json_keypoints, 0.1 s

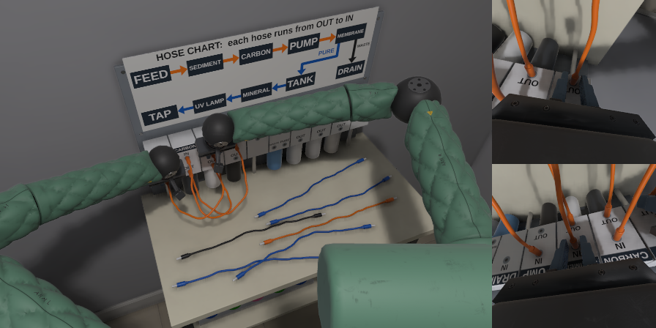R 832 91 993, 50 3 -86, -7 100 0, 23. L 821 249 932, 50 3 -87, -7 100 0, 23. Camera -41 217 1827, 68 -18 -71, -28 -96 -3
{"right": {"points": [771.6, 86.8, 1096.5, 833.4, 69.5, 992.9, 830.6, 112.3, 992.9]}, "left": {"points": [761.1, 245.4, 1035.5, 819.2, 270.9, 931.5, 822.3, 228.1, 931.6]}}

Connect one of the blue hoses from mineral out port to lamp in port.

{"right": {"points": [764.0, 84.8, 1110.6, 825.6, 66.9, 1006.9, 823.1, 109.7, 1006.9]}, "left": {"points": [752.3, 245.0, 1050.4, 810.1, 270.9, 946.3, 813.6, 228.1, 946.4]}}
